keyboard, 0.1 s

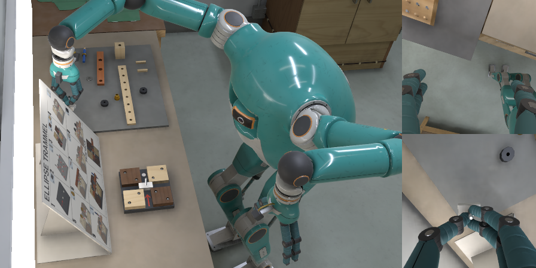R -301 1245 1274, 0 100 -1, 96 0 -28, 0, tips 0 -5 145, 12 8 147, -12 4 145. L 274 1101 729, 0 100 0, -46 0 89, 126, tips 0 75 145, 12 -74 147, -12 -74 147. Base. Camera 1339, 7 73 68, 100 -9 0

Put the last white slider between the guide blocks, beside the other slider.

R> d20 r4 s6 k1 e4
